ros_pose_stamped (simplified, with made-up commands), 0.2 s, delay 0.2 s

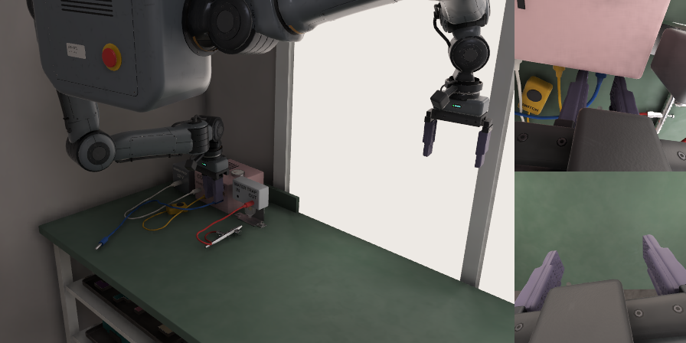R 359 -536 366, 0 0 -100, 0 -100 0, 94. L 431 148 64, 7 -1 -100, -18 -98 0, 28. Base. Camera -786 -846 784, 76 53 -38, 57 -82 1
right_pose: {position: {x: 0.3588, y: -0.5359, z: 0.3657}, orientation: {x: 1.000, y: 0.000, z: 0.000, w: 0.000}}
right_gripper: {position: 0.0940}
left_pose: {position: {x: 0.4312, y: 0.1482, z: 0.0637}, orientation: {x: 0.995, y: -0.091, z: 0.035, w: 0.002}}
left_gripper: {position: 0.0284}
base: {forward: 0.0000, left: 0.0000, turn_left: 0.000}

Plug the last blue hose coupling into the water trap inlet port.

right_pose: {position: {x: 0.3587, y: -0.5357, z: 0.3656}, orientation: {x: 1.000, y: 0.000, z: 0.000, w: 0.000}}
left_pose: {position: {x: 0.4008, y: 0.1600, z: 0.0815}, orientation: {x: 0.979, y: -0.199, z: 0.034, w: 0.003}}
base: {forward: 0.0002, left: 0.0000, turn_left: 0.000}
